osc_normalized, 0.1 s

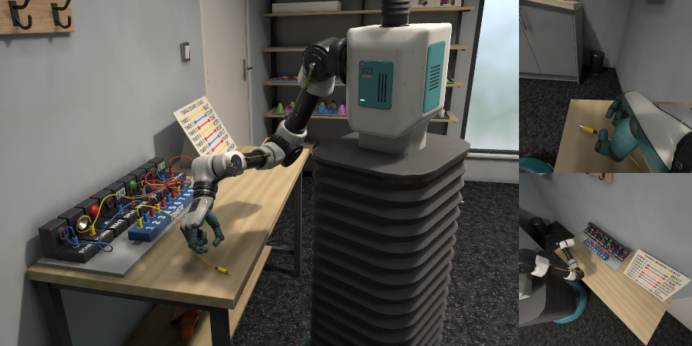R 405 -248 774, -5 43 -90, 99 11 0, 12, tips 17 28 107, 17 66 108, 6 44 74, -10 40 66, -21 39 60. Base. Camera 970 479 1307, -67 -66 -34, -69 72 -3

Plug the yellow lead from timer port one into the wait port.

[-0.003, 0.026, -0.028, 0.000, 0.000, 0.000, 0.75, 0.000, 0.000, 0.000, 0.000, 0.000, 0.000, 0.000, 0.000, 0.000, 0.000, 0.000, 0.000, 0.000, 0.000, 0.000, 0.000, 0.000, 0.000]
